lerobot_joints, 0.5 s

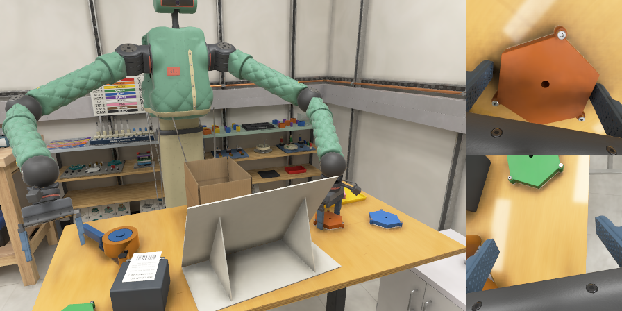R joints 58 53 -72 76 68 -48 10, 954 -482 125, 48 12 -87, 25 -97 0, 110. L joints 61 38 -80 63 73 -73 53, 920 371 16, 0 0 -100, 45 -89 0, 110. Torso joints 829. Base. Camera 1733 -239 570, -91 29 -30, 31 95 -3
{"right_j1.pos": 58.4, "right_j2.pos": 53.2, "right_j3.pos": -71.5, "right_j4.pos": 76.4, "right_j5.pos": 68.4, "right_j6.pos": -48.4, "right_j7.pos": 9.7, "right_grip.pos": 100, "left_j1.pos": 61.3, "left_j2.pos": 38.0, "left_j3.pos": -79.8, "left_j4.pos": 63.5, "left_j5.pos": 72.7, "left_j6.pos": -72.6, "left_j7.pos": 52.6, "left_grip.pos": 100, "t1.pos": 828.6, "forward.pos": 0.0, "left.pos": 0.0, "turn_left.pos": 0.0}

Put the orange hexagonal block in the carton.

{"right_j1.pos": 58.4, "right_j2.pos": 53.2, "right_j3.pos": -71.4, "right_j4.pos": 76.3, "right_j5.pos": 68.5, "right_j6.pos": -48.3, "right_j7.pos": 9.6, "right_grip.pos": 100, "left_j1.pos": 61.4, "left_j2.pos": 37.9, "left_j3.pos": -79.8, "left_j4.pos": 63.3, "left_j5.pos": 72.7, "left_j6.pos": -72.8, "left_j7.pos": 52.5, "left_grip.pos": 74, "t1.pos": 828.6, "forward.pos": 0.1, "left.pos": 0.0, "turn_left.pos": 0.0}
